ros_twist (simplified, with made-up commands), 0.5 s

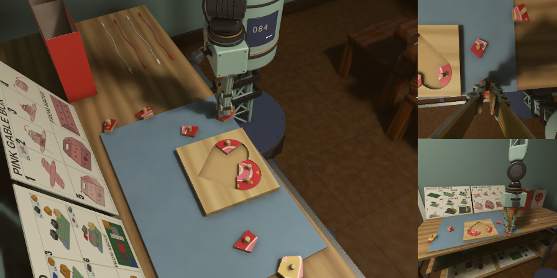R 405 -304 45, 0 0 -100, -97 23 0, 11. Base. Camera 1086 -704 827, -58 30 -76, 46 89 0

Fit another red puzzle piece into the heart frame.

twist: {linear: {x: 0.018, y: -0.005, z: 0.057}, angular: {x: 0.00, y: 0.00, z: 0.11}}
gripper: {position: 0.000}
cmd_vel: {linear: {x: 0.000, y: 0.000}, angular: {z: 0.000}}
